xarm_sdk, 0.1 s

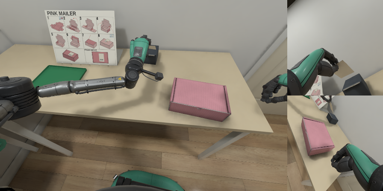R 471 -352 925, 6 5 -100, 77 63 8, 0, tips 15 41 124, 21 51 126, 4 51 125, -13 51 122, -28 53 109. L 660 118 975, 90 -2 -43, -43 1 -90, 0, tips 15 -44 123, 23 -55 125, 6 -55 124, -10 -42 56, -22 -42 51. Base. Head 12 45. Camera 132 18 1287, 60 15 -79, 20 -98 -3
right.set_servo_cartesian([471.2, -351.9, 925.1, 175.5, -0.3, 129.2])
right.set_gripper_position(0)
right.move_thumb(14.5, 41.4, 123.5)
right.move_index(21.2, 51.1, 125.6)
right.move_middle(4.2, 50.8, 124.9)
right.move_ring(-12.6, 51.3, 121.8)
right.move_little(-27.6, 52.8, 109.0)
left.set_servo_cartesian([660.3, 118.2, 975.2, -115.5, 0.0, -91.4])
left.set_gripper_position(0)
left.move_thumb(14.9, -43.9, 122.6)
left.move_index(23.1, -54.6, 124.9)
left.move_middle(6.0, -55.4, 124.1)
left.move_ring(-10.0, -42.1, 56.0)
left.move_little(-21.8, -42.2, 50.6)
base.move(0.0, 0.0, 0.0)
head.move(11.9, 45.1)

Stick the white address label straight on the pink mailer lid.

right.set_servo_cartesian([483.8, -339.2, 925.7, 176.2, -0.1, 133.7])
right.move_thumb(15.5, 44.4, 123.3)
right.move_index(21.5, 48.5, 124.4)
right.move_middle(4.2, 50.7, 124.8)
left.set_servo_cartesian([632.0, 73.2, 974.9, -115.5, 0.0, -91.9])
left.set_gripper_position(3)
left.move_thumb(16.0, -51.8, 119.4)
left.move_index(22.1, -48.3, 122.5)
left.move_middle(5.7, -50.5, 121.6)
left.move_ring(-10.6, -41.6, 56.8)
left.move_little(-21.4, -42.3, 50.4)
base.move(0.0, -0.1, 0.0)
